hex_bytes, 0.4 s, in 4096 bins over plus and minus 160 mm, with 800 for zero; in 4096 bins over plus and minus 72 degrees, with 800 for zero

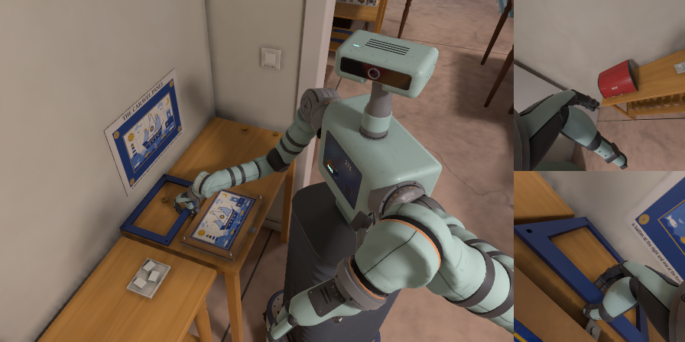R -266 1079 891, 0 100 0, -93 0 37, 34, tips 13 16 104, 18 63 106, 3 63 105. L 69 517 218, 0 100 0, 95 0 31, 81, tips 13 10 103, 18 -89 104, 3 -90 105. Base. Camera 1092, 0 70 72, 100 0 0

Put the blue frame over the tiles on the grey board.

800800800800800800DDE80283A8018017A67FD8007BB7FA800800800800800800000800800800800800800800800800800800800
